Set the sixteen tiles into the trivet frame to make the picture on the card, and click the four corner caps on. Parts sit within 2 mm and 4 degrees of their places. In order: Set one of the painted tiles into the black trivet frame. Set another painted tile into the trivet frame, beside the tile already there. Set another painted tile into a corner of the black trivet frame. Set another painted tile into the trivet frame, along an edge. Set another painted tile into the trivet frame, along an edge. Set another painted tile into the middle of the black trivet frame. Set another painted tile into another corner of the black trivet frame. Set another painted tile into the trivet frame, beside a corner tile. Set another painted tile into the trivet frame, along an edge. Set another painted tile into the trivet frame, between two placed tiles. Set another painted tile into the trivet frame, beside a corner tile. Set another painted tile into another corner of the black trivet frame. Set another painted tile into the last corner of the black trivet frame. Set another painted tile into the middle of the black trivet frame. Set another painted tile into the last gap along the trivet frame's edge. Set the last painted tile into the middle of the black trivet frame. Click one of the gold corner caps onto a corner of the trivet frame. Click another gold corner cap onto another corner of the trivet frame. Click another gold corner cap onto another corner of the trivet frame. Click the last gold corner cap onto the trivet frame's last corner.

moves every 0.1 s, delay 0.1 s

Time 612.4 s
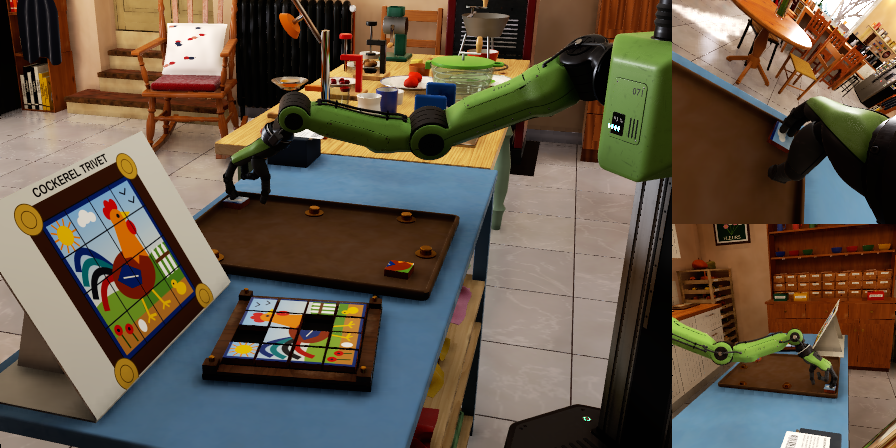C521 R453641649499600501408499540057t515511624i523582625m506585626r490540566e549604644

R501500498m500495500
R499496499m500495500
R496492500
R494489502500499500500m500500499
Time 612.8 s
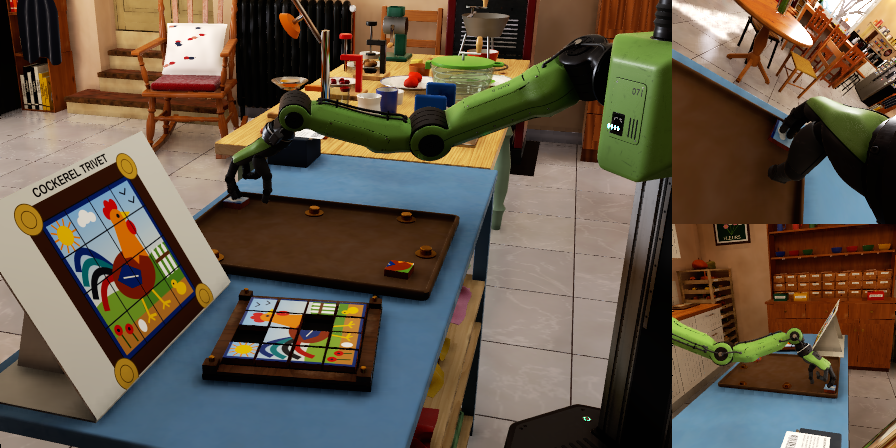C521 R453640648500600501408500540055t515511624i523582625m507580626r490540566e549605644

R493489503500499500500m500502499
R495493502m500503500
hold
hold
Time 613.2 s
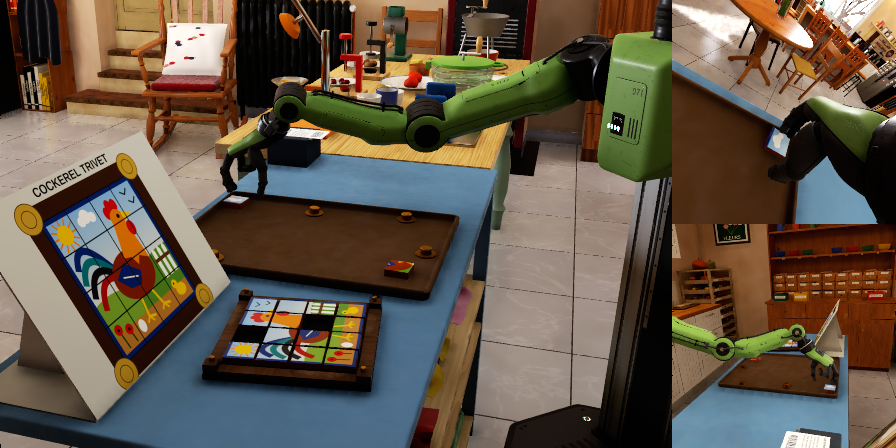C521 R451637649501600500408500539056t515511624i523582625m507582625r490540566e547600643

hold
R505500497501501501500t500492500i500508500m500508500
R511501495501501503500t500484500i500516500m500517500
R513503494502501503500t500479499i500522499m500523500
R512505494501500502500t500484499
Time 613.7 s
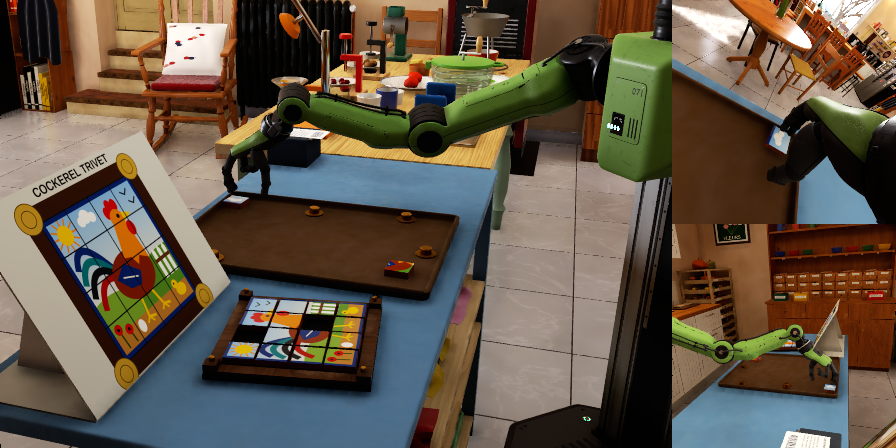C521 R453637648498600501408498540070t515504624i524590625m507590626r490540566e549604645

R509507495501500502500
R506509496i500502500
R502509498t500499500
R500508498
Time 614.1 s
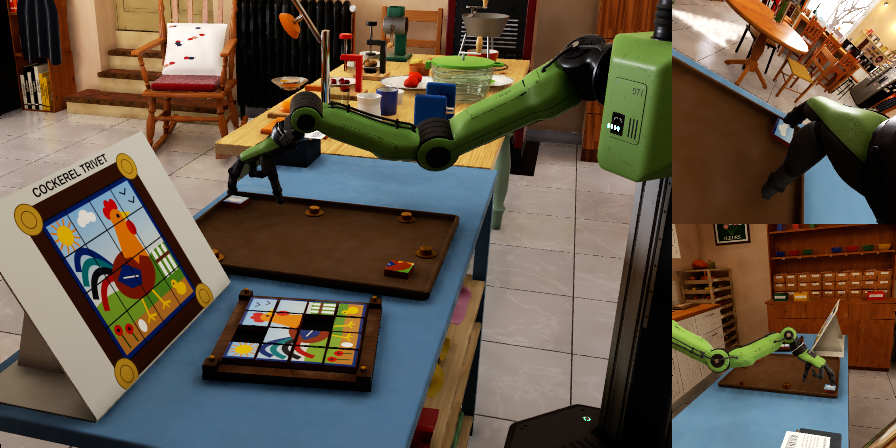C521 R457640646495600503408495540096t515489623i524606624m507606625r490540566e553611646

R500506499
R500503500
R500502500500500500500
Rm499500500
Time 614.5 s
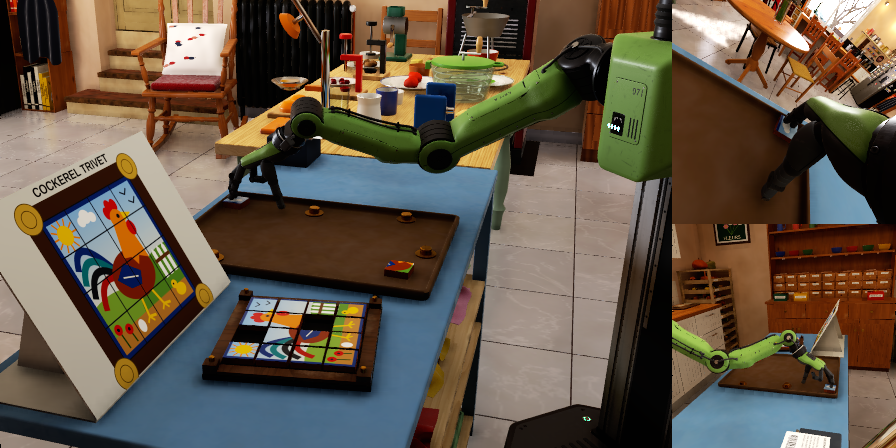C521 R457642646495600503408495540096t515488623i524606624m507607625r490540566e553612646

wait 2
R500503500
hold
R501503500
R502503499
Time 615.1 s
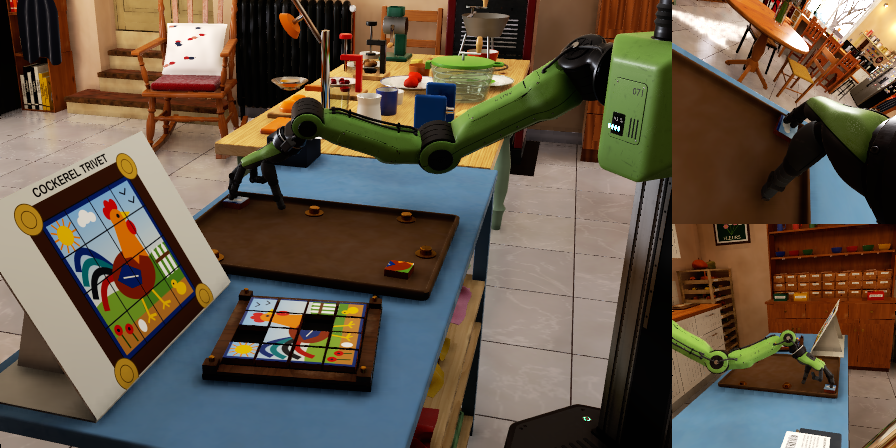C521 R457642646495600503408494539096t515488623i524606624m506607625r490540566e554613646

R505503498m499498501
R507503497
R508502496500501499500
R508502496m500494501
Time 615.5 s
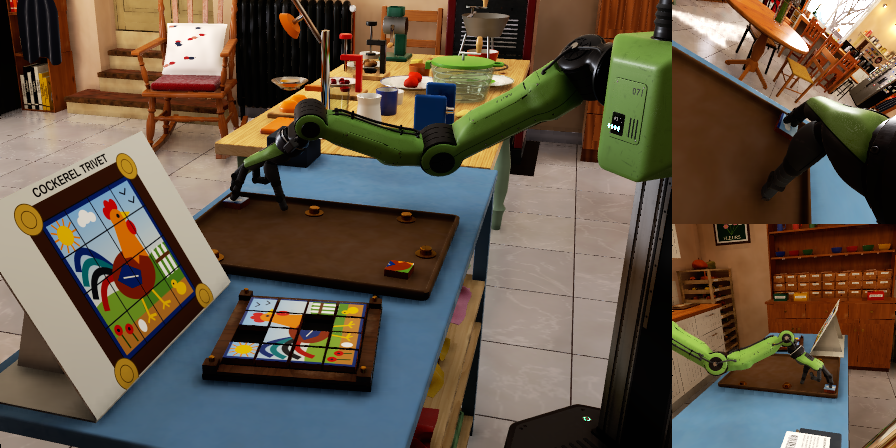C521 R459643645494600503408494540096t515488623i524606624m506610625r490540566e555614647

R508502496
R507503496m500494501
R506503496m500494501
R505502496m500493501
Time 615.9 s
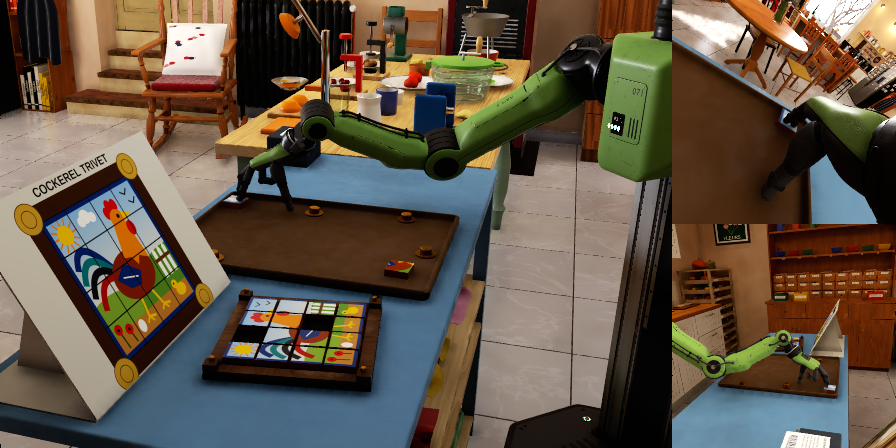C521 R462642644494600503409493540096t515488623i524606624m506609625r490540566e557617648

R503500497
R501497498
R500494498m500495501
R499491498m500499501
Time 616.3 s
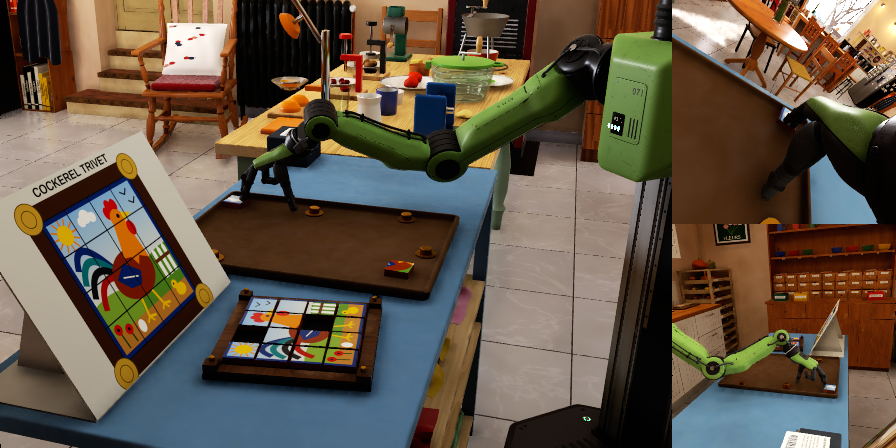C521 R464642644495600504409494540096t515488623i524606624m506603625r490540566e558618649

R500493499m500503500
R500497500m500504499
Rm500504499
hold
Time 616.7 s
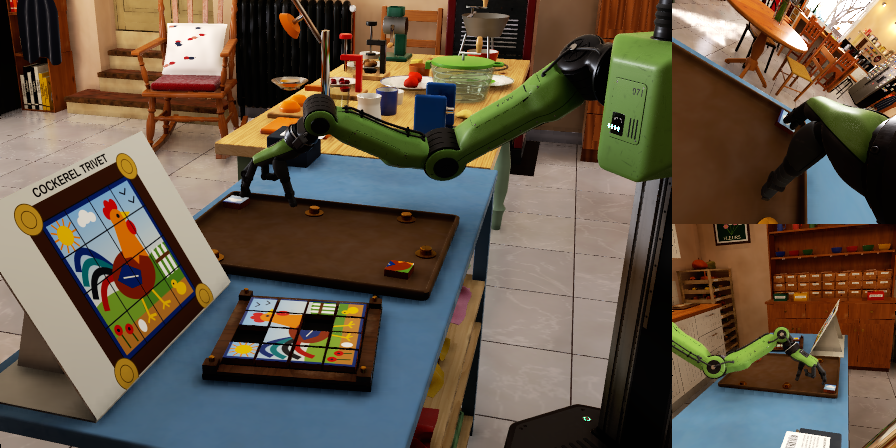C521 R464640643495600503409494540096t515488623i524606624m506604626r490540566e557617648

R500497500t500506501i500496501m500495500
R500487499500501500500t500512501i500488501m500488500
R500478499t500513501i500487501m500488500
R500483500t500513500i500489500m500488500
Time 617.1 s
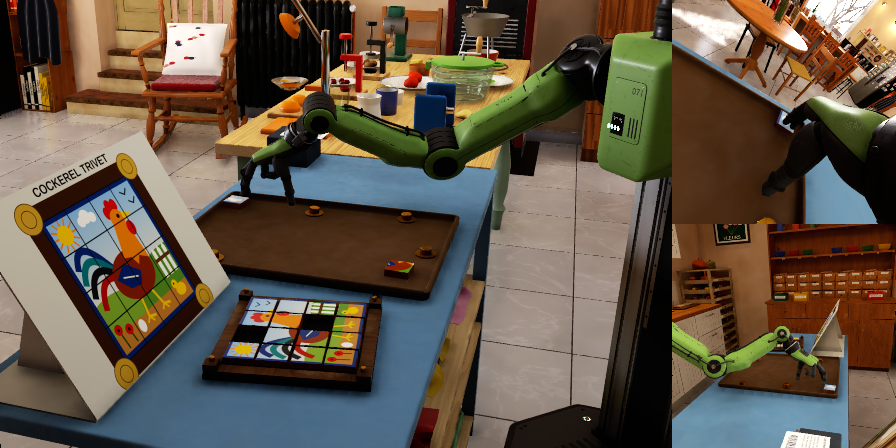C521 R464638643495600503409494541092t515494624i524600626m506601625r490540566e556616648

R500494500t500512500i500489500m500488500
R500499500t500506500i500490500m500489500
Rt500506500i500496500m500495500
Rt500501500i500501500m501500500
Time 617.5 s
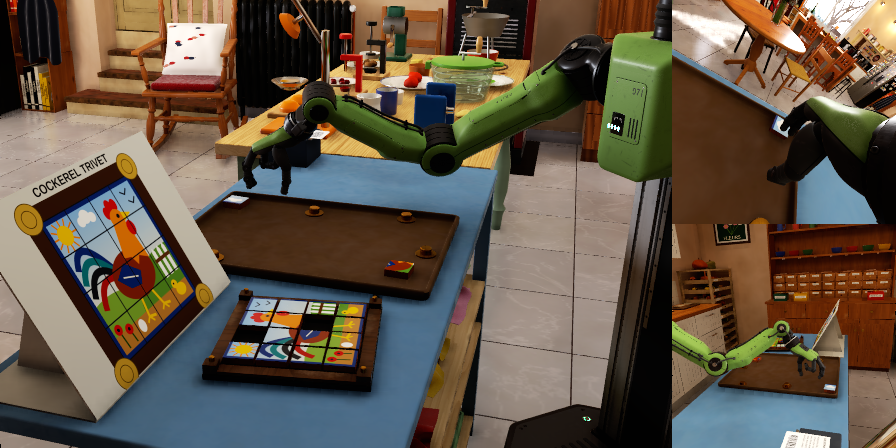C521 R464633643495600503409495541062t515508624i524585626m506585625r490540566e555614648

Rt500506500i500499500m500499500r500500499 B500500504
Rt500502500i500497500m500498500r500500501 B500500514
Rt500503500i500498500r500500499 B500500528
R500500498t500499500i500499500r500500501 B500500543
